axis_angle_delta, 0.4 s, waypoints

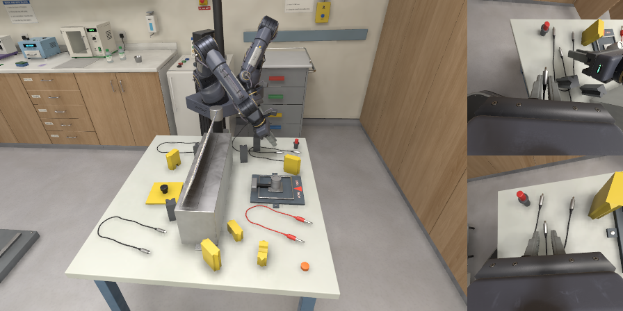R 592 -242 893, 36 42 -83, 65 -76 -10, 23. L 457 -171 944, 59 -3 -81, 33 -91 27, 10. Base. Camera 1259 -1130 1574, -60 56 -57, 70 71 -4

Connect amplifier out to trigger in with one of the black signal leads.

right position: 1.4 1.8 -5.7; rotation: -0.80 -0.58 -0.16 1.5
left position: 0.0 0.0 0.0; gripper: 0.0
base: 0.0 0.0 0.0
